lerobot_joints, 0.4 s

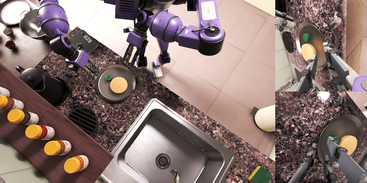R joints -46 81 71 118 115 -70 36, 377 -434 977, 21 35 -91, 46 79 41, 23. L joints 135 20 -87 135 -130 83 23, 338 -232 985, 48 -46 -74, -59 45 -67, 23. Torso joints 389. Camera 804 -252 1888, -29 5 -96, 16 99 0
{"right_j1.pos": -46.2, "right_j2.pos": 81.1, "right_j3.pos": 70.7, "right_j4.pos": 117.7, "right_j5.pos": 115.4, "right_j6.pos": -69.9, "right_j7.pos": 36.2, "right_grip.pos": 18, "left_j1.pos": 134.7, "left_j2.pos": 20.5, "left_j3.pos": -87.1, "left_j4.pos": 135.2, "left_j5.pos": -129.9, "left_j6.pos": 82.5, "left_j7.pos": 23.3, "left_grip.pos": 18, "t1.pos": 389.2}

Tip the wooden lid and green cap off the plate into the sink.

{"right_j1.pos": -45.8, "right_j2.pos": 82.8, "right_j3.pos": 64.9, "right_j4.pos": 119.0, "right_j5.pos": 113.0, "right_j6.pos": -64.1, "right_j7.pos": 36.9, "right_grip.pos": 18, "left_j1.pos": 134.7, "left_j2.pos": 20.5, "left_j3.pos": -87.0, "left_j4.pos": 135.2, "left_j5.pos": -129.8, "left_j6.pos": 82.5, "left_j7.pos": 23.3, "left_grip.pos": 18, "t1.pos": 389.2}
